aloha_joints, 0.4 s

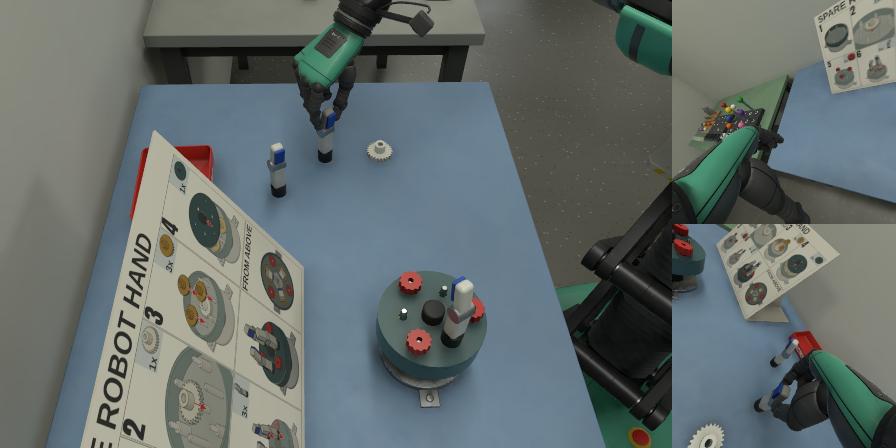R joints 132 120 -114 117 79 -61 -1, 396 -507 89, 2 0 -100, 100 0 2, 9, tips 15 30 124, 15 63 126, 7 45 63, -10 42 56, -22 42 51. L joints 86 48 -50 112 59 -98 49, 543 178 241, 0 0 -100, -100 0 0, 96, tips 15 12 123, 21 -106 124, 4 -106 125, -12 -107 122, -28 -104 102. Torso joints 194. Base. Camera 849 8 686, -42 -46 -78, -75 66 2
[1.498, 0.846, -0.876, 1.953, 1.035, -1.714, 0.864, 1.00, 0.015, 0.012, 0.123, 0.021, -0.106, 0.124, 0.004, -0.106, 0.125, -0.012, -0.107, 0.122, -0.028, -0.104, 0.102, 2.308, 2.101, -1.998, 2.040, 1.374, -1.073, -0.023, 0.09, 0.015, 0.030, 0.124, 0.015, 0.063, 0.126, 0.007, 0.045, 0.063, -0.010, 0.042, 0.056, -0.022, 0.042, 0.051, 0.194, 0.000, 0.000, 0.000]

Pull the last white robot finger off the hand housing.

[1.499, 0.846, -0.876, 1.954, 1.036, -1.714, 0.864, 1.00, 0.015, 0.012, 0.123, 0.021, -0.106, 0.124, 0.004, -0.106, 0.125, -0.012, -0.107, 0.122, -0.028, -0.104, 0.102, 2.308, 2.101, -1.997, 2.040, 1.374, -1.073, -0.024, 0.21, 0.015, 0.022, 0.124, 0.015, 0.071, 0.126, 0.007, 0.044, 0.072, -0.010, 0.040, 0.062, -0.021, 0.040, 0.056, 0.194, 0.000, 0.000, 0.000]
